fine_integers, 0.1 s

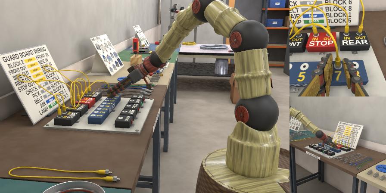R 388 -674 934, 75 -29 -60, -36 -93 1, 24. Base. Camera 573 812 1322, -22 -94 -27, -97 22 1
38804,-67407,93421,26202,-4789,13094,2363,0,0,0

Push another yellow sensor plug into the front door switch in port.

38803,-67437,93329,26211,-4798,13097,2364,0,-14,-4
